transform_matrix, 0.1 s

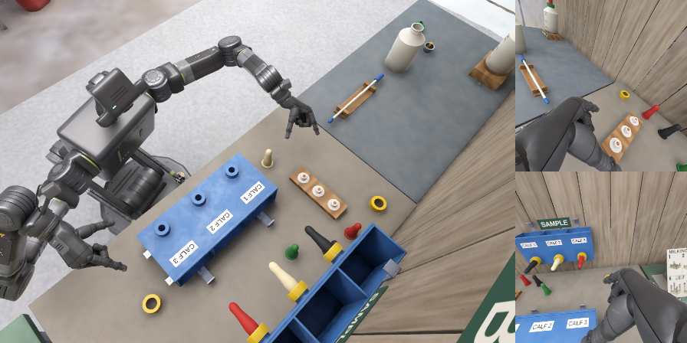R 439 -322 354, 38 52 -77, 81 -59 0, 72, tips 15 -12 123, 15 106 124, 6 44 75, -10 40 67, -21 39 60. L 656 316 173, 49 -63 -61, -69 -70 17, 72, tips 15 12 123, 16 -105 124, 6 -43 74, -10 -40 66, -22 -39 60. Base. Camera 798 -343 1150, -19 41 -89, 87 49 4
right matrix: 0.453 0.806 0.381 0.439 0.618 -0.592 0.518 -0.322 0.643 0.001 -0.766 0.354; gripper: 0.072; thumb: 0.015 -0.012 0.123; index: 0.015 0.106 0.124; middle: 0.006 0.044 0.075; ring: -0.010 0.040 0.067; little: -0.021 0.039 0.060
left matrix: 0.534 -0.691 0.486 0.656 -0.338 -0.702 -0.627 0.316 0.775 0.170 -0.609 0.173; gripper: 0.072; thumb: 0.015 0.012 0.123; index: 0.016 -0.105 0.124; middle: 0.006 -0.043 0.074; ring: -0.010 -0.040 0.066; little: -0.022 -0.039 0.060
base: 0.000 0.000 0.000

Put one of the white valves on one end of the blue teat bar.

right matrix: 0.452 0.806 0.382 0.439 0.617 -0.592 0.518 -0.322 0.644 0.001 -0.765 0.354; index: 0.015 0.105 0.124; middle: 0.006 0.043 0.074; ring: -0.010 0.040 0.066
left matrix: 0.517 -0.732 0.443 0.671 -0.451 -0.673 -0.586 0.298 0.727 0.103 -0.678 0.157; index: 0.015 -0.106 0.124; little: -0.021 -0.039 0.060
